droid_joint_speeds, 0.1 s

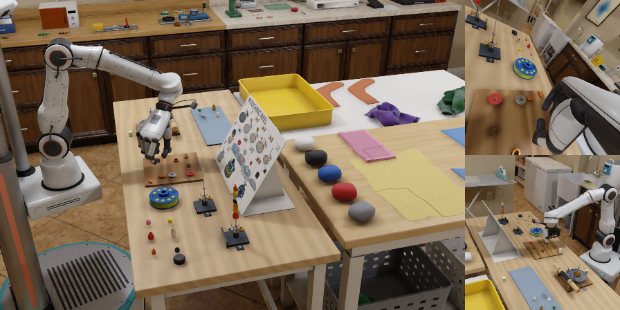R joints 24 7 110 -63 106 99, 382 -272 51, 0 0 -100, -86 -51 0, 10, tips 24 44 154, 25 89 157, 9 62 105, -14 57 94, -30 56 85. Torso joints 383. Base. Camera -259 -1877 999, 45 75 -48, 85 -52 -2

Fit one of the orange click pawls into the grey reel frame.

[-0.04, -0.40, 0.46, -0.06, -0.78, -0.46, 0.93, 0.000, 0.000, 0.000, 0.000, 0.000, 0.000, 0.000, 0.000, 0.000, 0.000, 0.000, 0.000, 0.000, 0.000, 0.000, 0.000, 0.000, 0.000, 0.00]
